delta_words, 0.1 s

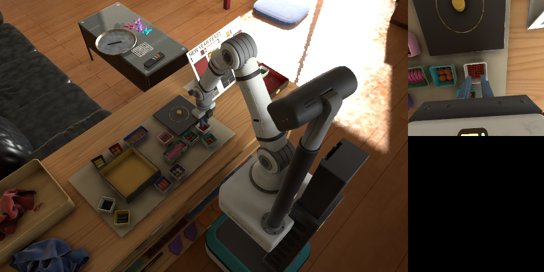R -1 1234 977, 0 100 1, 69 -1 73, 21. Base. Camera 1308, 0 81 59, 100 0 0

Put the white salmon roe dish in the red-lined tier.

R down 1 tipaway 0 B500500500
